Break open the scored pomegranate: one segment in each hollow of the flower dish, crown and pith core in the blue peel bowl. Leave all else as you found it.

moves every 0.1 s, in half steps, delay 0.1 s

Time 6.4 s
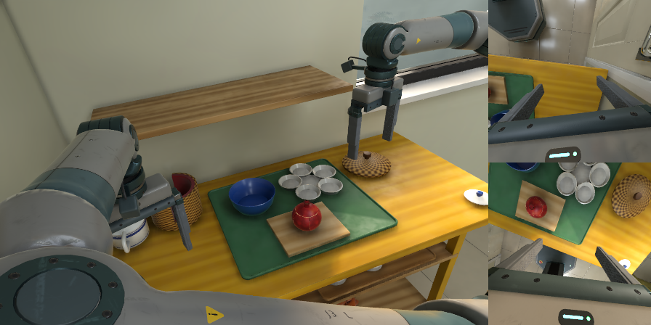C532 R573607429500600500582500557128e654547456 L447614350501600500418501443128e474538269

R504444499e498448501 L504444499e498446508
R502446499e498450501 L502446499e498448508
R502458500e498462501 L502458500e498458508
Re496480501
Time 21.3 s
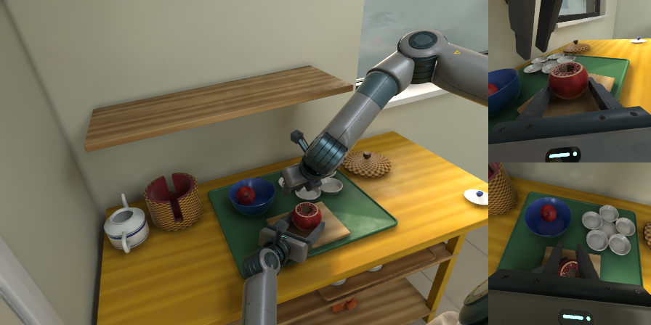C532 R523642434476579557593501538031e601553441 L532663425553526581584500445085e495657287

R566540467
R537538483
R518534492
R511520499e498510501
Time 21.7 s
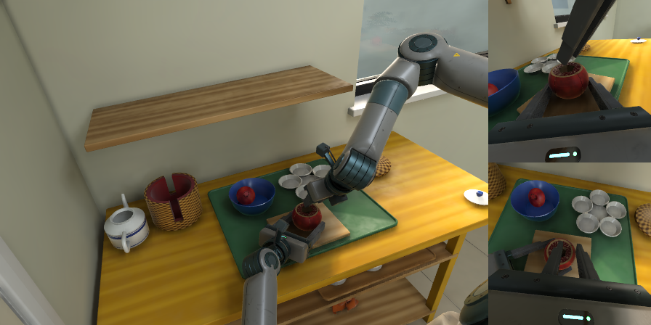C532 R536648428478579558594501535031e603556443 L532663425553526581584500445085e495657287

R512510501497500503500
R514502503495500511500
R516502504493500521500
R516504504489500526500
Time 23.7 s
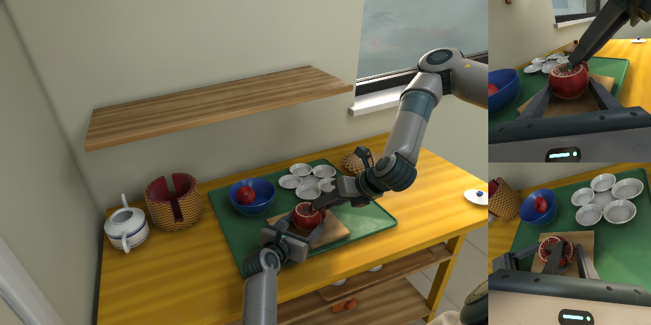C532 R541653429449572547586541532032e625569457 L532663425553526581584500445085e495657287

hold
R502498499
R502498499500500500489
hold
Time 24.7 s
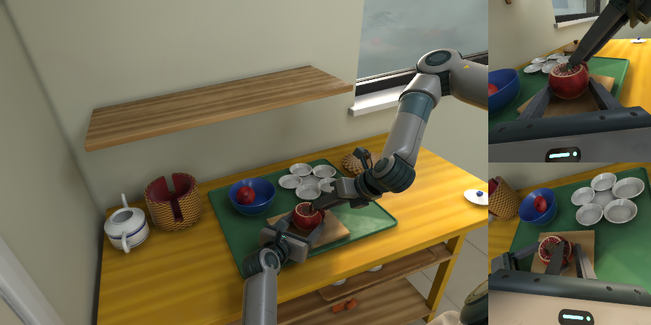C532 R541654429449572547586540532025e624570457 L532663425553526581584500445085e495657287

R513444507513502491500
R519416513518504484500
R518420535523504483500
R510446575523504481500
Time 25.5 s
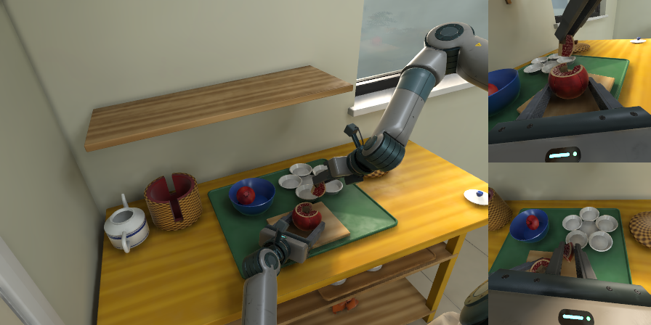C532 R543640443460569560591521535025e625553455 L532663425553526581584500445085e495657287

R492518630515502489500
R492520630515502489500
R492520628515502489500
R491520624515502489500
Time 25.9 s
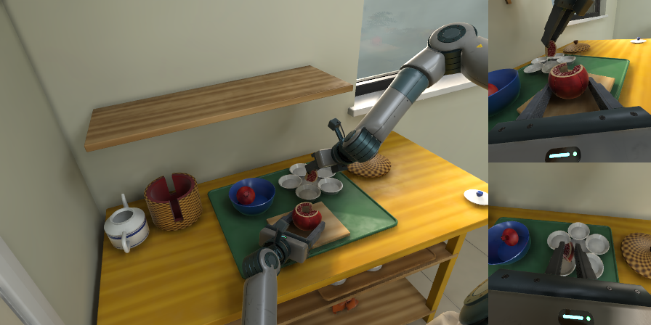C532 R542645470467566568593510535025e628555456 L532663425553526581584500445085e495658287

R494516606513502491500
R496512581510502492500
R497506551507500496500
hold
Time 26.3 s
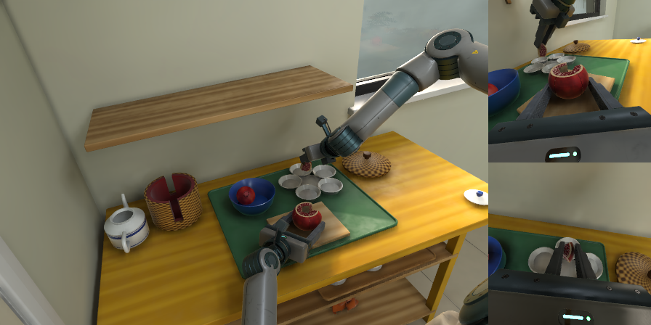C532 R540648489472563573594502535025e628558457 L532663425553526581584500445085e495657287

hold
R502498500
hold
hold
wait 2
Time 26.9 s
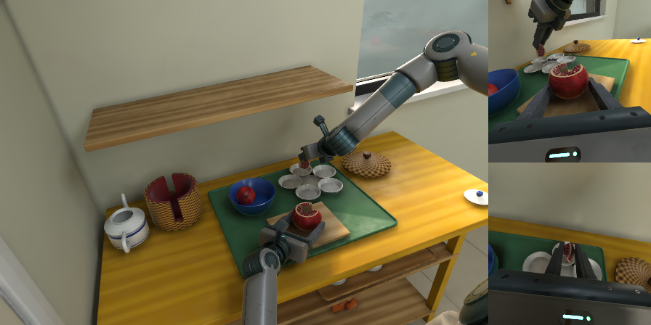C532 R540649493473561574594500535025e627559457 L532663425553526581584500445085e495657287

hold
R500498498
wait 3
R501506502
R500518508
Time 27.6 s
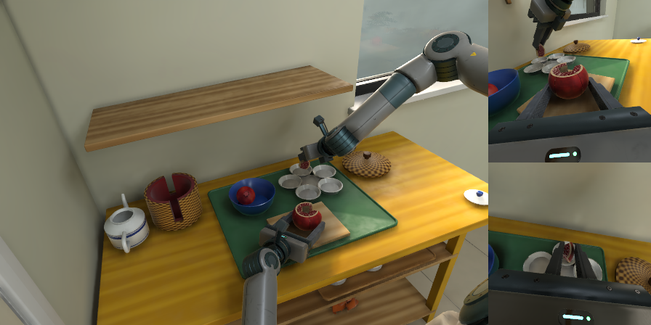C532 R540649493473561574594500535025e627559457 L532663425553526581584500445085e495657287

R499530514e486524499
R498536516
R499534512
R501526504
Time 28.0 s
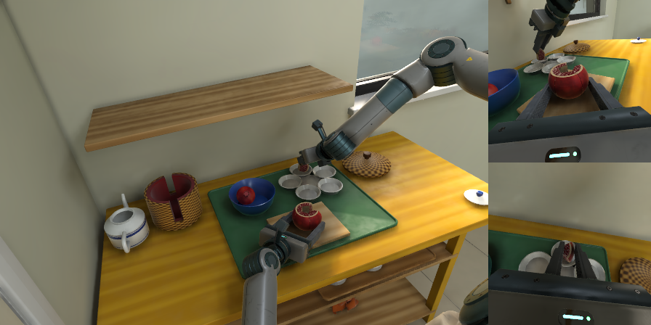C532 R539654496473561574594499535025e626562457 L532663425553526581584500445085e495657287

R500512500
R500504498500500500515
hold
hold
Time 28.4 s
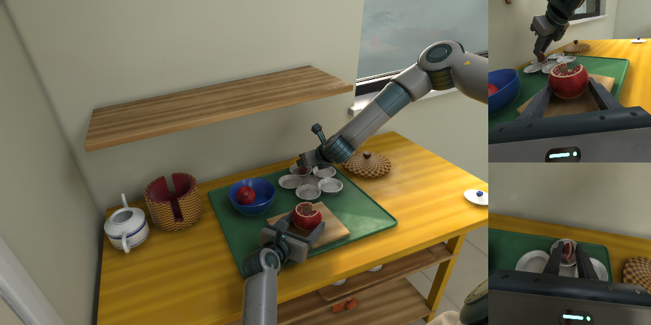C532 R539657496473561574594499535040e625565457 L532663425553526581584500445085e495657287

R502496499
R505494495
R510486486498506501500
R514476470495512505500
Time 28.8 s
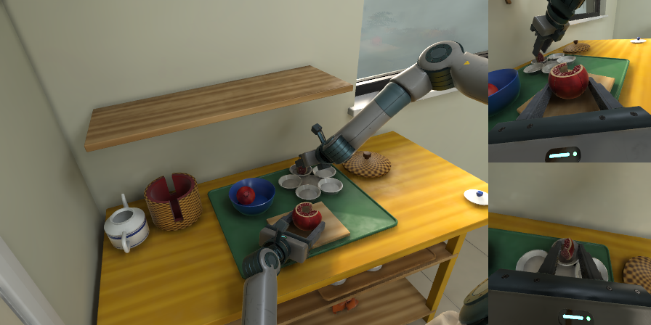C532 R539657496473562574594499535040e625565457 L532663425553526581584500445085e495657287

R518464455490522508500
R521460441485530511500
R517464440483534512500
R510474445481536512500
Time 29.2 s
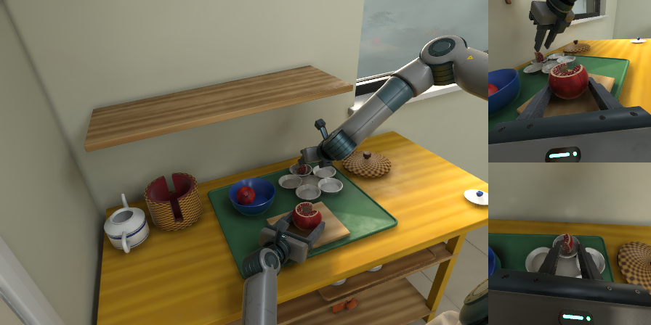C532 R542651488480565573598506521040e625561456 L532663425553526581584500445085e495657287

R502484451481538512500
R499488454481538512500
R499492456481538512500
R499492456481538512500
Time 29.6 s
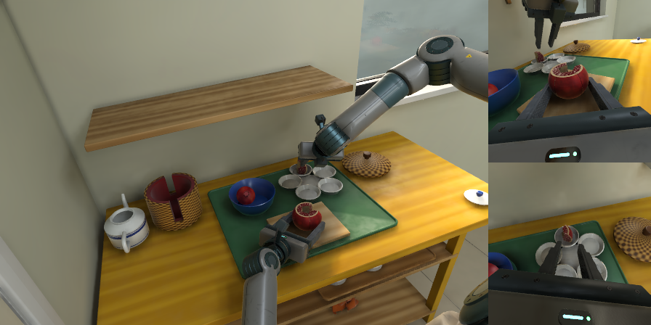C532 R542648480490572569599514500040e621560455 L532663425553526581584500445085e495657287

R497492456481538512500
R497492456482538514503
R495492455482538514500
R497492456482538514500
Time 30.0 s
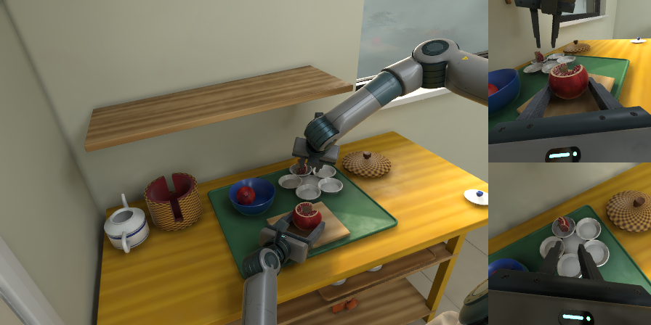C532 R541647471500580560594521472043e617562453 L532663425553526581584500445085e495657287

R495492455481538512500
R495492455481536512500
R495492453481536512500e484504492
R495492453482536514500
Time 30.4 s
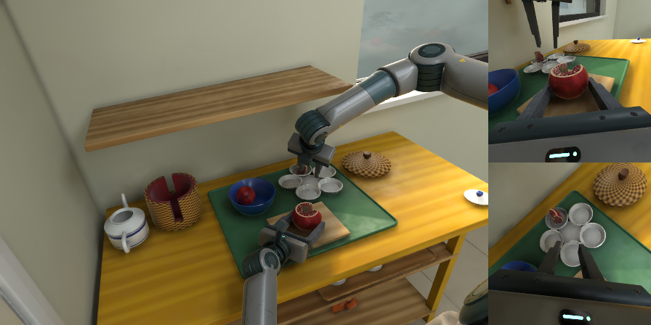C532 R539646463507587549583523448043e614563452 L532663425553526581584500445085e495657287

R493492453482538514500
R493494453480538514500
R493496453481538512500
R493496453481538512500
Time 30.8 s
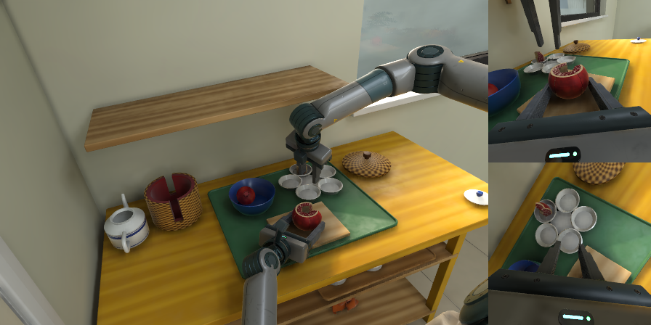C532 R538645455510593537566522428043e612564451 L532663425553526581584500445085e495657287

R491500452481538512500
R491500452480536514500
R491502452482536514500
R492500451482538514500
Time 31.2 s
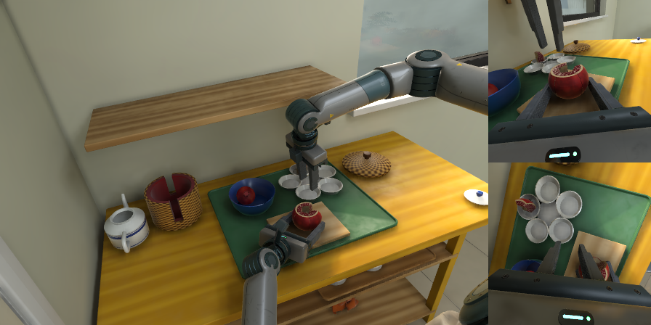C532 R536645448510596525549517414043e611566451 L532663425553526581584500445085e495657287

R490504448480538514500
R490504450481538512500
R490506450481536512500
R489506454483536512500
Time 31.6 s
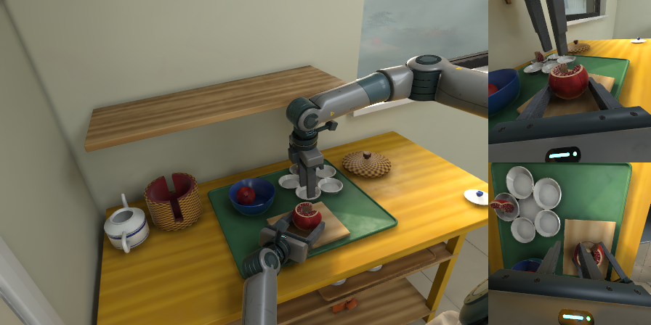C532 R534646439506599512526510404043e612570451 L532663425553526581584500445085e495657287

R490508458485530511500
R493506469487522509500
R497502481492512506500
hold
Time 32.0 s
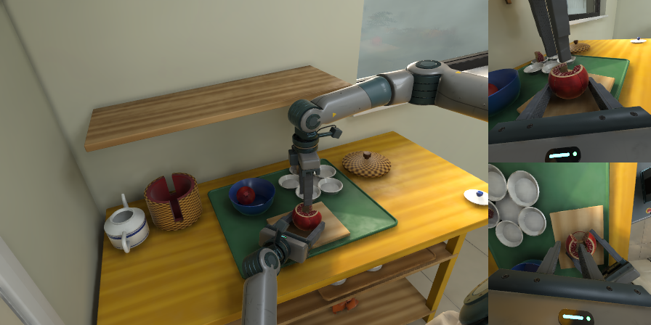C532 R531648431500600501506501400043e613573452 L532663425553526581584500445085e495657287

R503498497500502500500
hold
hold
R502508499
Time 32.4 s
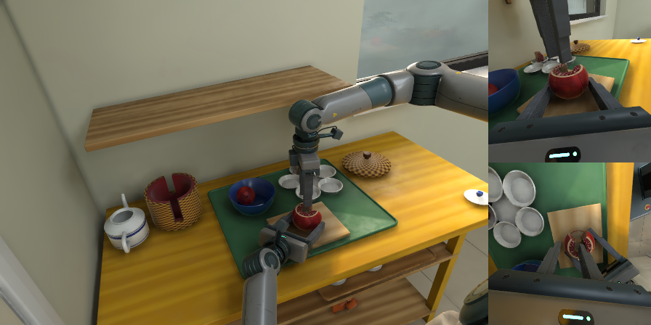C532 R531648430500600500504500400043e614574452 L532663425553526581584500445085e495657287

R502518499
R504528499
R504530501
R504530501
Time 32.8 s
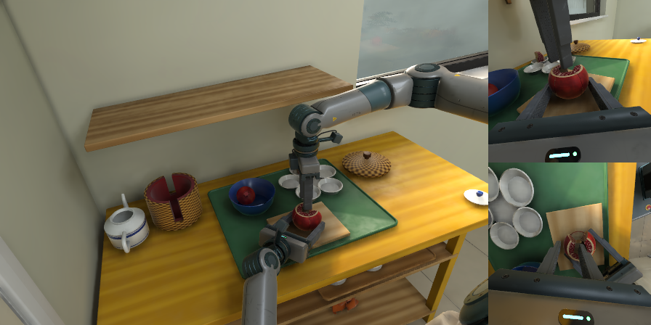C532 R531651430500600500504500400043e613575452 L532663425553526581584500445085e495657287

R504526501
R504516499
R502506499500500500479
hold
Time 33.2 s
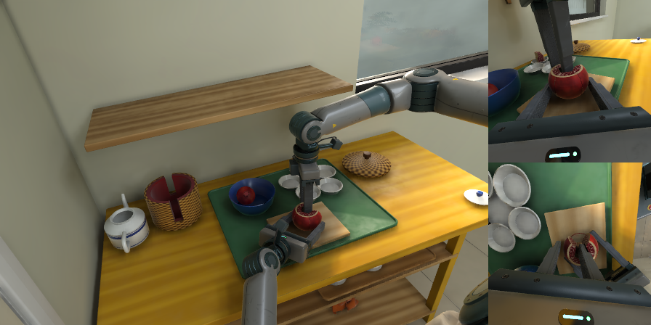C532 R532656430500600500504500400042e613578452 L532663425553526581584500445085e495657287

R502500499
R502500499
R502500499498500501500
R502500500492500500494
R501500502485500500500
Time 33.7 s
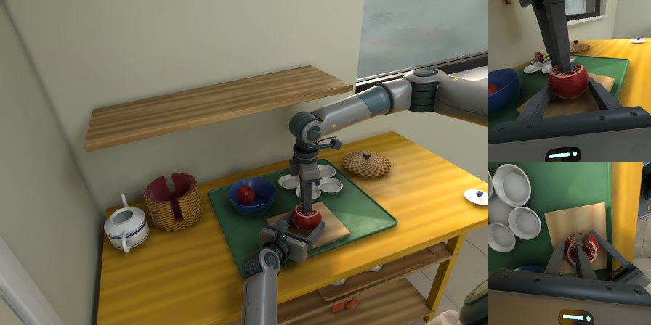C532 R532656431500600500504500400026e613579452 L532663425553526581584500445085e495657286

R503498505482500499500
R502498507479500501500
R502498507477500500500
R502496507477500500500
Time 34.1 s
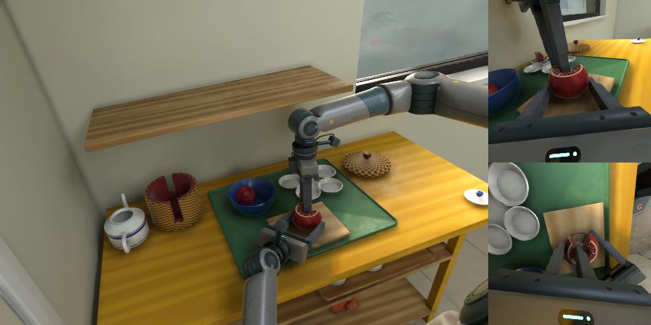C532 R531656431500600492504492400025e615581453 L532663425553526581584500445085e495657287

R502482509487500501500
R503462511501500502500
R505436520516500504500
R513422532525500506500
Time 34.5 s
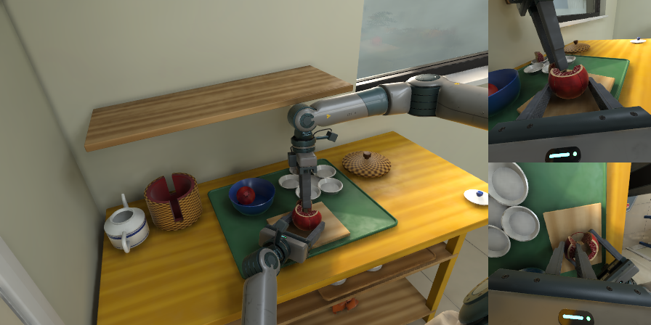C532 R531653433500598481504481402025e616582454 L532663425553526581584500445085e495657286

R528442554533500508500
R545474575539500510500
R558502589541502510500
R563512594543500511500
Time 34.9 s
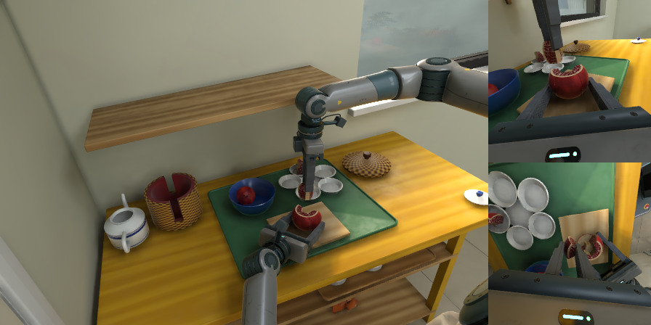C532 R534643440496600497505497400025e623573457 L532663425553526581584500445085e495657286

R565516595543500511500e572488524
R565514593543500511500e575492523
R565514593542500513500e574496519
R563512592542500513500 Le499502504
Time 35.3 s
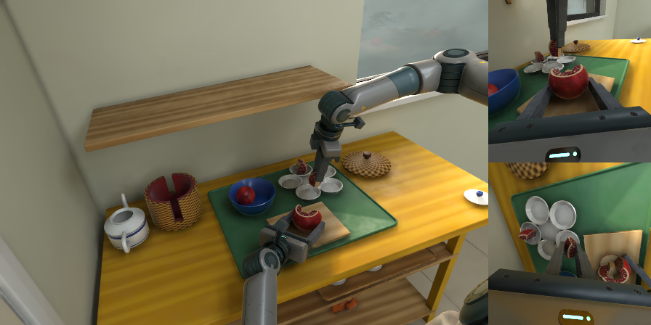C532 R545646456490597523504523403025e636570461 L532663425553526581584500445085e495657286

R564514590543500511500
R558508587541500510500 L502498499
R550508570535500509500
R539504551527500507500
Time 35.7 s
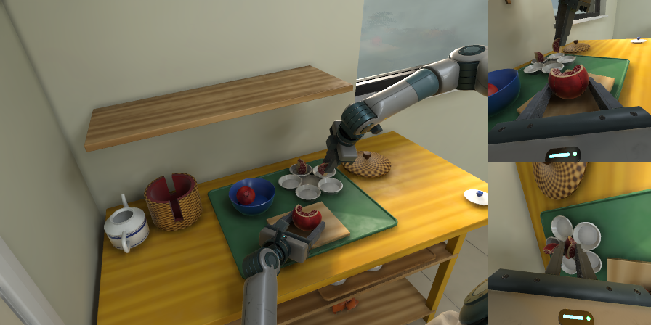C532 R557649475482585549501550414025e649570464 L532663425553526581584500445085e495657287

R524502529
hold
R503498503502502500500
hold
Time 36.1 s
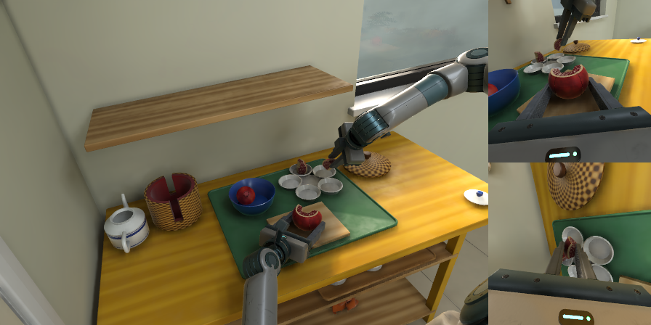C532 R562650482480578559499560420025e654573465 L532663425553526581584500445085e495657286

hold
R499508506
R495520513
R493532519
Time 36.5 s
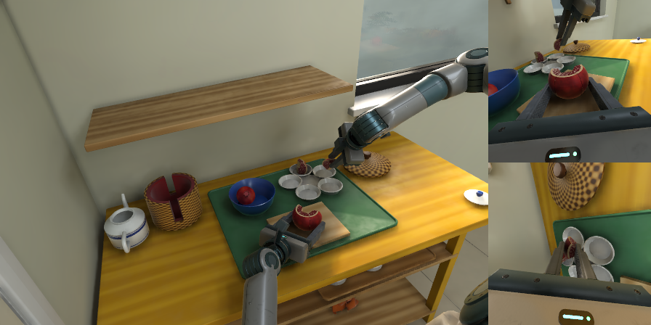C532 R562650482480578560499561420025e654573465 L532663425553526581584500445085e495657287

R491538518
R495534513
R496528507
R500516502
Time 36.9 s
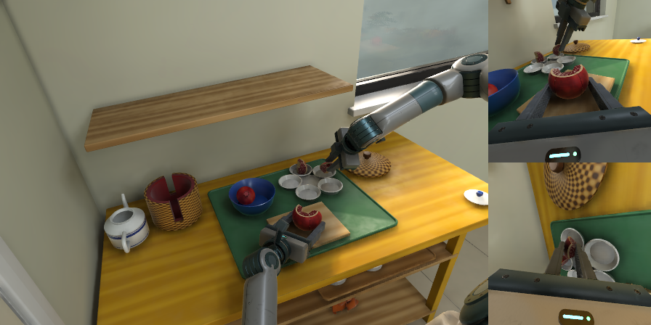C532 R561656485480578559499560420025e653577465 L532663425553526581584500445085e495657286

R500506500500500500514
R502498499
hold
R502496499
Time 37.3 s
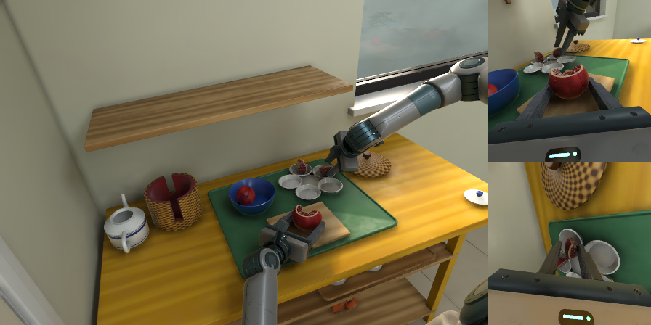C532 R560659486480578560499560420039e652579464 L532663425553526581584500445085e495657286

R501494496
R502484490500498500500
R505472479496496499500
R508454459493492496500
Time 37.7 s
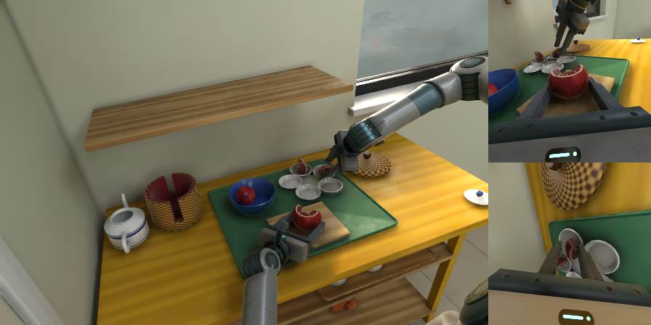C532 R560658486480578559499560420039e652578465 L532663425553526581584500445085e495657286

R507444440488486491500
R492452418483480487500e483452496
R475464405478476482500
R462478396476474482500
